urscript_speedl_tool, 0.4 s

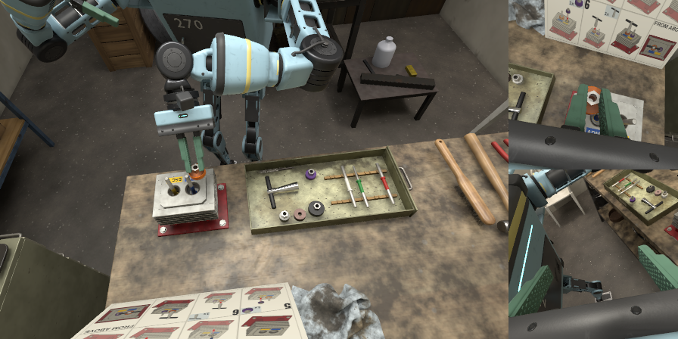R -333 338 702, 83 55 -9, -21 16 -96, 110. L -152 495 332, 10 72 -69, -99 0 -14, 16. Base. Camera 720, -4 84 54, 100 5 0

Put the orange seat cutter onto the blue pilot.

speedl(in_tool([0.000, 0.000, 0.000, 0.00, 0.00, 0.00]), a=5) # right
rq_move(0) # right
speedl(in_tool([-0.021, 0.067, -0.017, -0.04, 0.00, 0.05]), a=5) # left
rq_move(254) # left
set_base([0.000, 0.000, 0.000])
